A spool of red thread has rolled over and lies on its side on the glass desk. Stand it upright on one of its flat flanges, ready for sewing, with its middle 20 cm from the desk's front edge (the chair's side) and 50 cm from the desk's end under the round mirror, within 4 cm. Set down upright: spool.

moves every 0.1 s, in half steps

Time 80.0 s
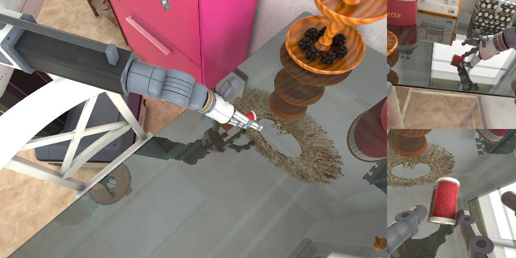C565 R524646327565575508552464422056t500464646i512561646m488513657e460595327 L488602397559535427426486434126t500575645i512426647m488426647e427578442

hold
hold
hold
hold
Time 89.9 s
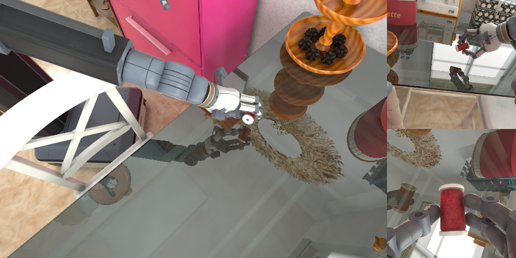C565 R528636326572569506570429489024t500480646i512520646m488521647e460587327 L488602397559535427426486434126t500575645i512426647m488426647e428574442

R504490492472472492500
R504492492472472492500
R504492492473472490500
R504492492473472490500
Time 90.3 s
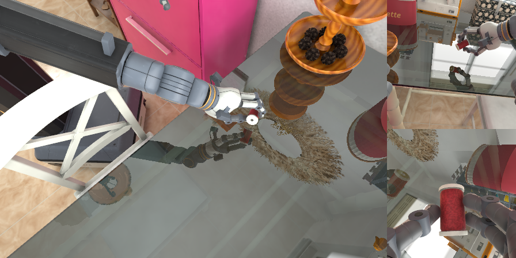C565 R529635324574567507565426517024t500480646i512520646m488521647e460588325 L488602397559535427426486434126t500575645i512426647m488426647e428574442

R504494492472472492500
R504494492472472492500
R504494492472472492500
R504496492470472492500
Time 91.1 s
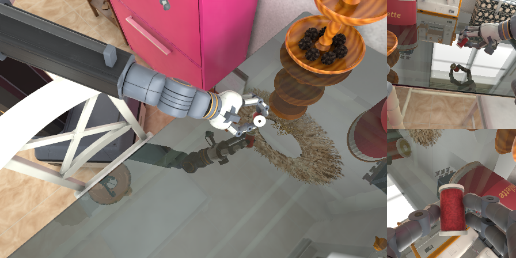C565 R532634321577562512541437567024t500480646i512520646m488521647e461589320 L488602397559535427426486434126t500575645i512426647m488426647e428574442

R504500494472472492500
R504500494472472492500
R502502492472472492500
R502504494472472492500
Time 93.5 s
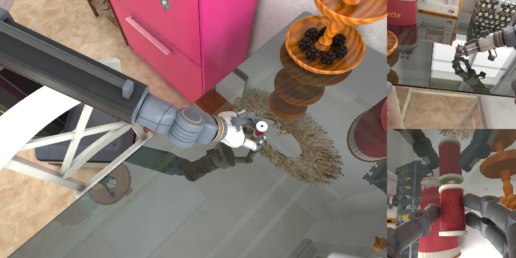C565 R535646318576561524470500596024t500480646i512520646m488521647e466601311 L488602397559535427426486434126t500575645i512426647m488426647e428574442

R500504500
hold
R498498500
hold
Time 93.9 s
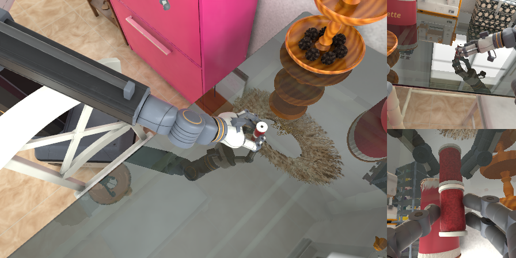C565 R535646318576560524471500596024t500480646i512520646m488521647e466601311 L488602397559535427426486434126t500575645i512426647m488426647e428574442

Rt500508497i500494498m500493498
Rt500506498i500495498m500494498
Rt500502500i500498500m500498500
Rt500499500i500501500m500501500
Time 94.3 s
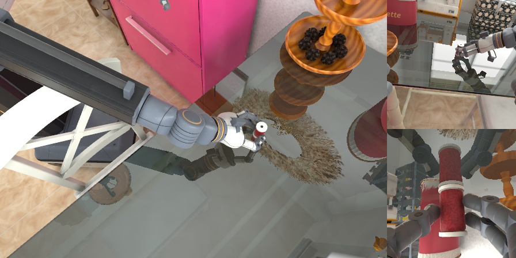C565 R535646318576561524471500596025t500479646i512520646m488522647e466601311 L488602397559535427426486434126t500575645i512426647m488426647e428574442

Rt500498500i500503500m500502500
Rt500497500i500504500m500504500
Rt500496500i500505500m500504500
Rt500488500i500511500m500511500
Rm500509500
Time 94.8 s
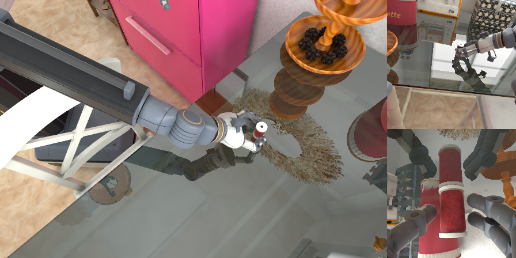C565 R535647318576561524471500596036t500473646i512526646m488527647e466602311 L488602397559535427426486434126t500575645i512426647m488426647e428574442

Ri500507500
hold
hold
hold
R496496500
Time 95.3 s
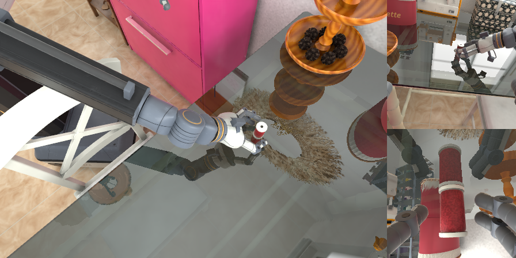C565 R535646318576561524471500596051t500466646i512533646m488533647e466602311 L488602397559535427426486434126t500575645i512426647m488426647e428574442

R482490495
R467482490
R451466485
R443454483
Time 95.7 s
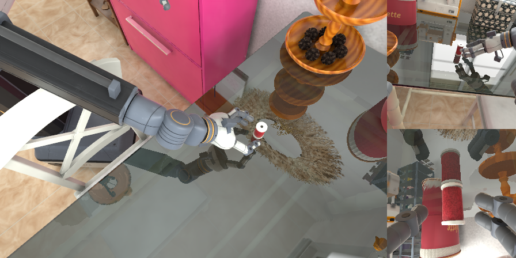C565 R528642316576560524471500596051t500466646i512533646m488533647e460599310 L488602397559535427426486434126t500575645i512426647m488426647e428574442

R443440483
R451432487
R465430490
R474436492
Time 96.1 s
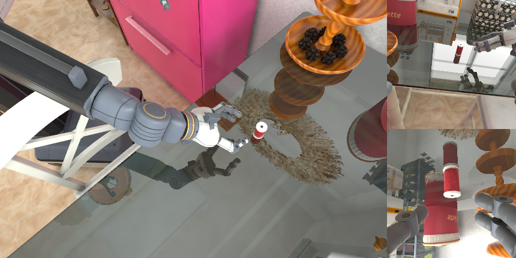C565 R519629313576560524471500596051t500466646i512533646m488533647e450588308 L488602397559535427426486434126t500575645i512426647m488426647e428574442

R484446495
R488458497
R494474500
hold
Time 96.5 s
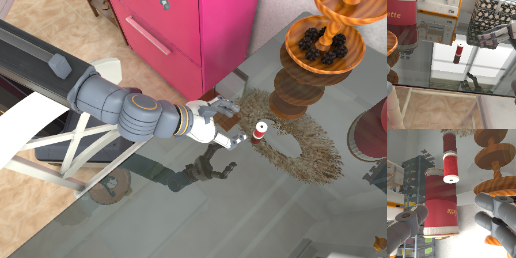C565 R517623312576561524471500596051t500466646i512533646m488533647e448580307 L488602397559535427426486434126t500575645i512426647m488426647e428574442

hold
hold
hold
hold
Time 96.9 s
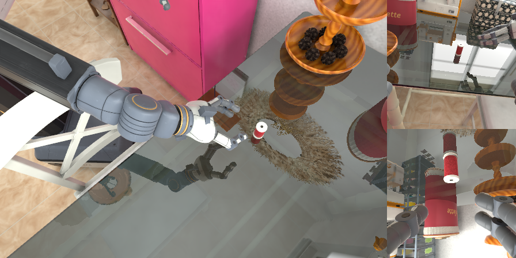C565 R517623312576561524471500596051t500466646i512533646m488533647e448580307 L488602397559535427426486434126t500575645i512426647m488426647e428574442

hold
hold
hold
hold
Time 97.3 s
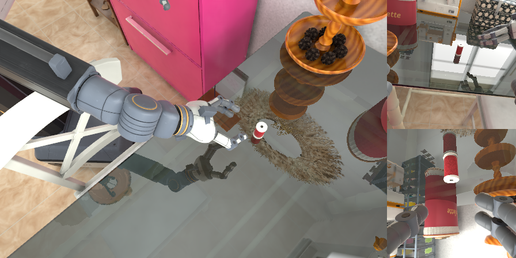C565 R517623312576561524471500596051t500466646i512533646m488533647e448580307 L488602397559535427426486434126t500575645i512426647m488426647e428574442

done
